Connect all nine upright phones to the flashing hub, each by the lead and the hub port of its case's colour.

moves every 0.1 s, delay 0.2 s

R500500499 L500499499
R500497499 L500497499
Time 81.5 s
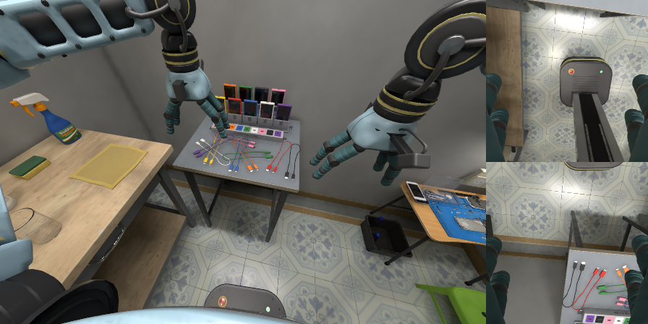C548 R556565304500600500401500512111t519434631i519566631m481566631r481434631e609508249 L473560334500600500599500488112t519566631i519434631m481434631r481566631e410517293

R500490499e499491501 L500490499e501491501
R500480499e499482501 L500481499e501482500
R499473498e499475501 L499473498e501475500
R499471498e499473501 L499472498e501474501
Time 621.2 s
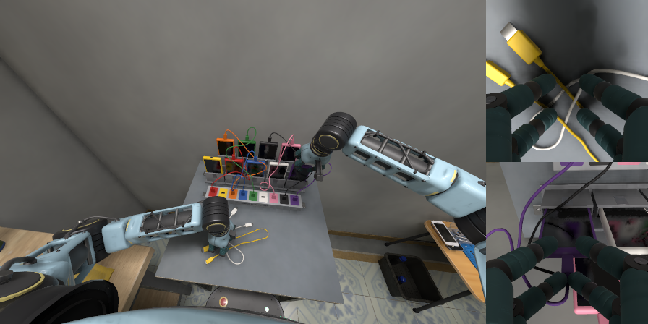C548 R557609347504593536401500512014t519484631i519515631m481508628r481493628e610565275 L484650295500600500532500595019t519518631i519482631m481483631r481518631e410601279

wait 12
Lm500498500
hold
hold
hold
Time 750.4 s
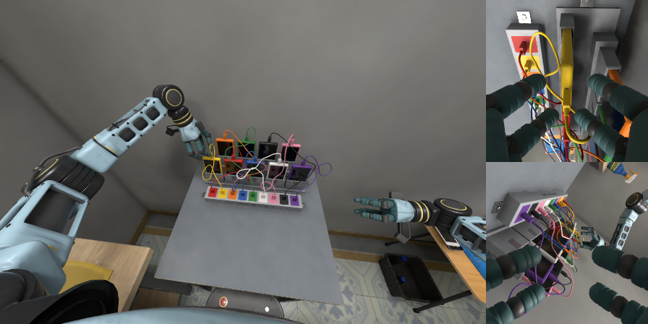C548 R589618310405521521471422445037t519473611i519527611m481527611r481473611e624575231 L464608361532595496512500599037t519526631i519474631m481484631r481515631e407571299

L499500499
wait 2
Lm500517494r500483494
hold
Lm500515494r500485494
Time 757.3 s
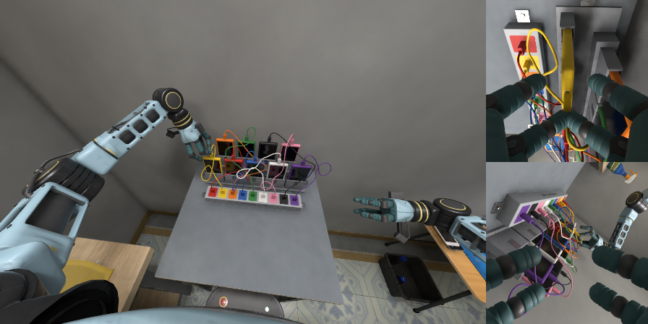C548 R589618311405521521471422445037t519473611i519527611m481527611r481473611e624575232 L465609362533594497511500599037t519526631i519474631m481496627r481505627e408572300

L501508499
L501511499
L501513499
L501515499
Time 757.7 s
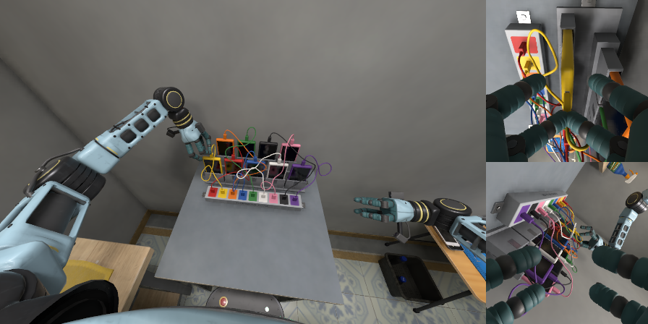C548 R589618311405521521471422445037t519473611i519527611m481527611r481473611e624575232 L465609362533594496511500599037t519526631i519474631m481496627r481505627e408572300

L501516499
hold
hold
hold
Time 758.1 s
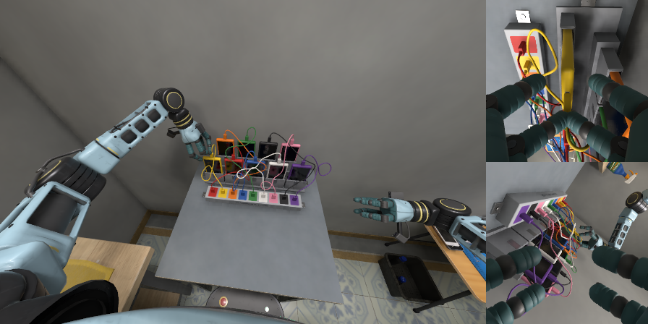C548 R589618311405521521471422445037t519473611i519527611m481527611r481473611e624575233 L465609363533594497511500599037t519526631i519474631m481496626r481505626e408572301

L501507499499500502500t500503500i500497500m500474505r500527505
L501500499500500501500m500465505r500534505
L501498499m500459505r500538505
L500494499501500500500m500477502r500522502
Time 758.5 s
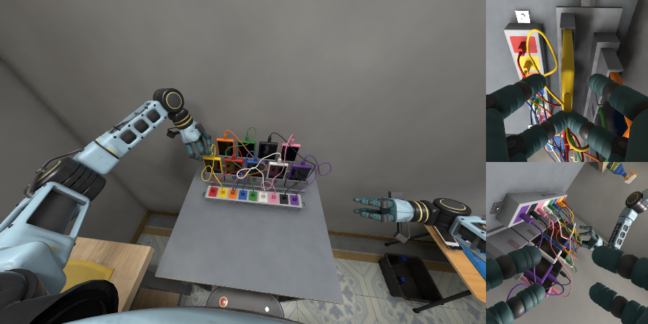C548 R589618311405521521471422445037t519473611i519527611m481527611r481473611e624575232 L465610362534594496511500599039t519528631i519473631m481493626r481509626e408572300

Lm500498500r500501500
L496496497m500508500r500492500
L486494499m500509500
L475491501499499499500e489492495
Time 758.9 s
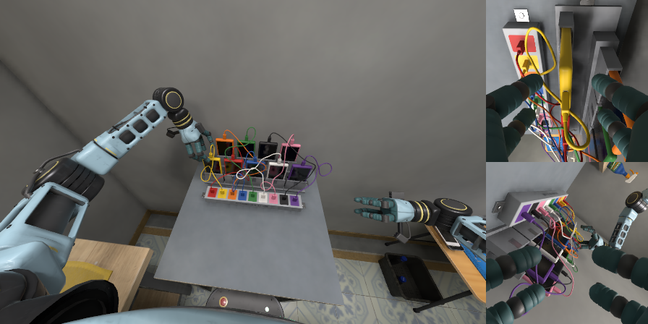C548 R589618310405521521471422445037t519473611i519527611m481527611r481473611e624574231 L465609361533594497511499599042t519529631i519471631m481463631r481537631e407572299

L467486498497493493500r500497500
L465484490494486486500
L466490478490480479500
L467499468487477475500
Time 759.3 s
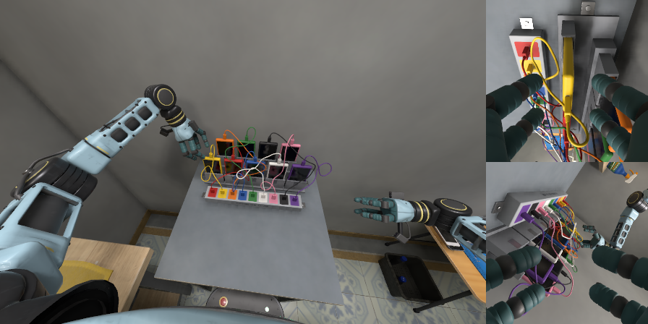C548 R589618310404521521471422445037t519473611i519527611m481527611r481473611e624575231 L457606361537593496507501600042t519529631i519471631m481470631r481530631e401570295

L467508459484476472500
L467514454482477472500
L466518450480478472500
L466520450478480472500
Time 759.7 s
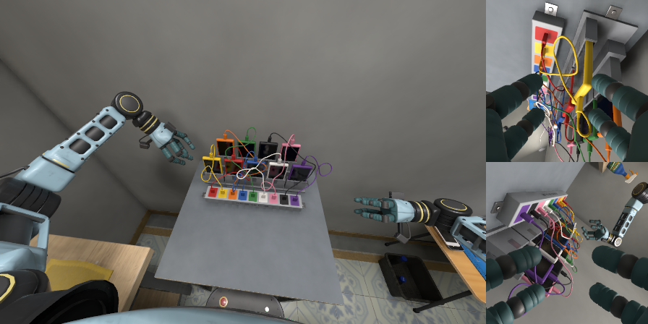C548 R589618310405521521471422445037t519473611i519527611m481527611r481473611e624575231 L447605351563578497484517597042t519529631i519471631m481470631r481529631e386571278

L467520452476482472500
L468519456475484471500
L472518465474486471500
L477516475475488473500
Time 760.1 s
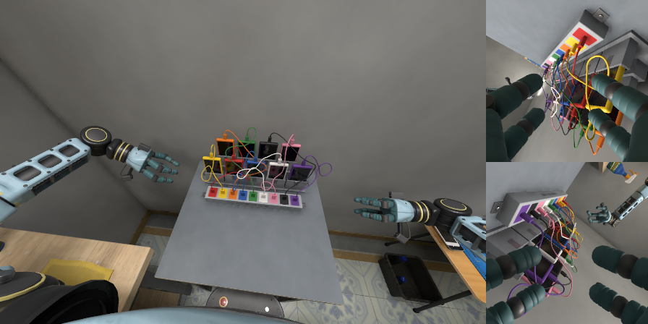C548 R589618310405521521471422445037t519473611i519527611m481527611r481473611e625575231 L437611335585553497473547584042t519529631i519471631m481470631r481529631e377563262

L485515489480492479500
L492514501486495485500
L497510505e508528504
hold
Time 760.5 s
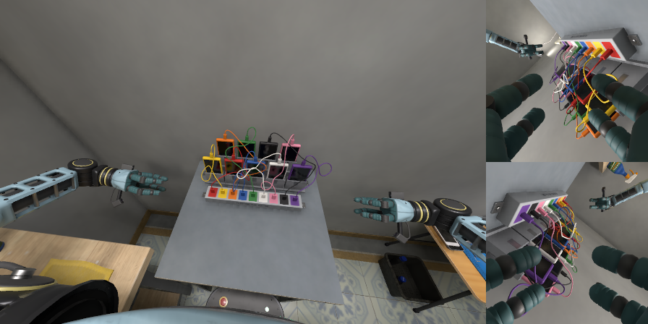C548 R589618311405521521471422445037t519473611i519527611m481527611r481473611e625575231 L430616328597526499481574564042t519529631i519471631m481470631r481529631e378567261

hold
hold
L501499499500500500500
hold
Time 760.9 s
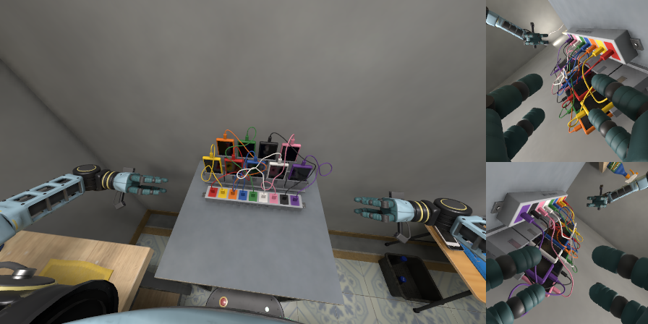C548 R589618310405521521471422445037t519473611i519527611m481527611r481473611e625575231 L429617329598521499484578561042t519529631i519471631m481470631r481529631e379571261

hold
Rt500498502i500502502m500502502r500498502 L500500499
Rt500490511i500511511m500510511r500490511
Rt500477518i500525519m500525519r500475519
Rt500468517i500533518m500533518r500467518
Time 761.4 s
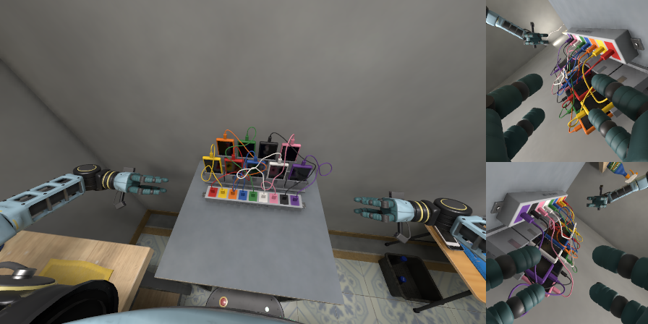C548 R589618310405521521471422445042t519470615i519529614m481529614r481471614e625575231 L430617329598521499484578560042t519529631i519471631m481470631r481529631e379571261

Rt500474510i500529511m500529511r500471511
Ri500519503m500519503r500481503
Rt500492500
hold
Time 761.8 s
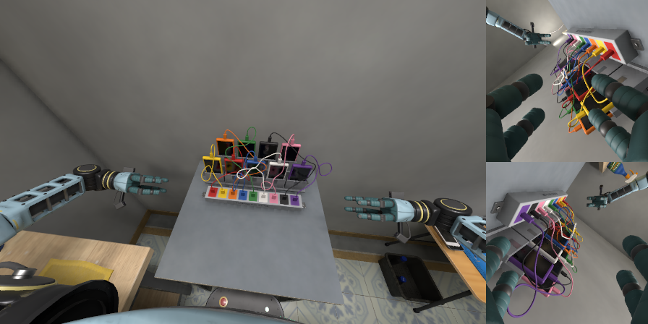C548 R589618310405521521471422445108t518438632i519563631m481563632r481437632e625575231 L430617329598521499484578560042t519529631i519471631m481470631r481529631e379571261

hold
R494494499500501498500t500512500i500487500m500488500r500512500
R488487499500503496500t500512500i500487500e505484490
R479480499499505493500i500488500m500489500r500511500e508471485
R474478500499507491500t500509499i500489499m500490499r500510499e509461486
